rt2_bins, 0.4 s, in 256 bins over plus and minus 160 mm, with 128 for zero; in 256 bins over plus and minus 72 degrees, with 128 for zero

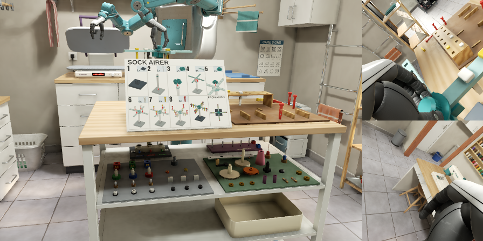R 377 -421 1235, 5 0 -100, 100 0 5, 27, tips 15 18 124, 15 76 125, 6 44 75. L 430 159 1193, 0 0 -100, 82 -58 0, 22, tips 23 -28 124, 23 -66 125, 5 -64 124. Base. Camera 1550 1126 1208, -78 -57 -27, -59 80 2

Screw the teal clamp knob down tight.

0 128 128 128 128 128 128 184 128 128 128 128 128 128 128 128 128 128 129 128 128 128 124 237 125 128 128 128 128 128 128 128 128 128 128 128
